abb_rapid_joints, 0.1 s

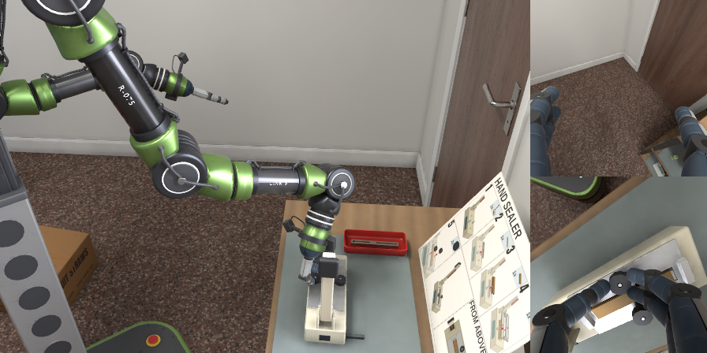R joints 15 12 63 -25 -106 -39, 439 -365 88, 0 0 -100, 91 41 0, 18, tips 0 -18 145, 12 17 146, -12 16 146. L joints -1 -29 122 39 -38 69, 470 206 300, 78 26 -57, 31 -95 0, 126, tips 0 75 145, 12 -74 147, -12 -74 147. Torso joints 813. Base. Camera -89 -1039 1010, 41 69 -60, 84 -54 -3
T_ROB_R: MoveAbsJ [15.1,12.2,62.9,-25.2,-106.3,-39.5], vmax, fine, tool0;
T_ROB_R: g_MoveTo 17.8;
T_ROB_R: Set_thumb [0.0,-18.1,144.8];
T_ROB_R: Set_index [11.5,17.3,146.4];
T_ROB_R: Set_middle [-11.5,16.3,146.5];
T_ROB_L: MoveAbsJ [-1.5,-29.3,122.2,39.3,-38.4,69.4], vmax, fine, tool0;
T_ROB_L: g_MoveTo 126.1;
T_ROB_L: Set_thumb [0.0,75.2,145.4];
T_ROB_L: Set_index [11.5,-74.0,146.6];
T_ROB_L: Set_middle [-11.5,-74.1,146.5];
Set_torso [812.8];
Set_base [0.0,0.0,0.0];

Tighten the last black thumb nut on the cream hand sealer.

T_ROB_R: MoveAbsJ [14.9,12.1,63.2,-25.6,-106.2,-40.2], vmax, fine, tool0;
T_ROB_R: g_MoveTo 3.4;
T_ROB_R: Set_thumb [0.0,-17.0,144.8];
T_ROB_R: Set_index [11.5,16.3,146.4];
T_ROB_R: Set_middle [-11.5,15.3,146.5];
T_ROB_L: Set_index [11.5,-74.1,146.5];
Set_base [0.0,-0.1,0.0];
